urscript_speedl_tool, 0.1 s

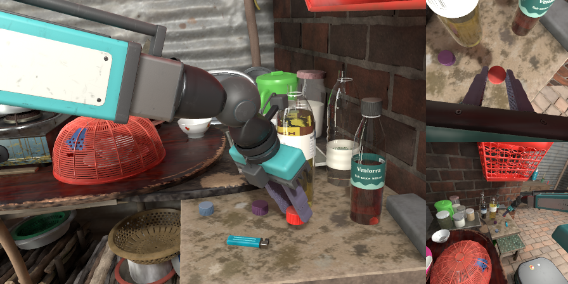R 124 358 604, 38 87 31, 63 0 -78, 36. Camera 1067, -3 33 94, 100 9 0

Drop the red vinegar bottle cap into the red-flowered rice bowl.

speedl(in_tool([0.048, 0.000, -0.086, 0.00, 0.00, 0.00]), a=5)
rq_move(192)
